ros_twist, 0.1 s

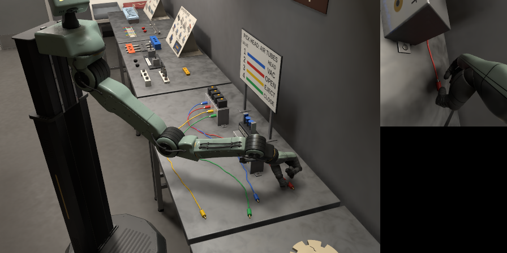R 870 102 905, 49 -11 -86, 26 96 2, 15, tips 22 32 129, 23 80 130, 8 53 88, -14 48 78. Base. Camera 956 -1050 1862, -34 77 -53, 92 38 -4

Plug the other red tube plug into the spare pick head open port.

twist: {linear: {x: -0.009, y: 0.003, z: 0.029}, angular: {x: -0.20, y: -0.54, z: -0.28}}
gripper: {position: 0.015}
thumb: {thumb_x: 0.000, thumb_y: 0.000, thumb_z: 0.000}
index: {index_x: 0.000, index_y: 0.000, index_z: 0.000}
middle: {middle_x: 0.000, middle_y: 0.000, middle_z: 0.000}
ring: {ring_x: 0.000, ring_y: 0.000, ring_z: 0.000}
cmd_vel: {linear: {x: 0.000, y: 0.000}, angular: {z: 0.00}}
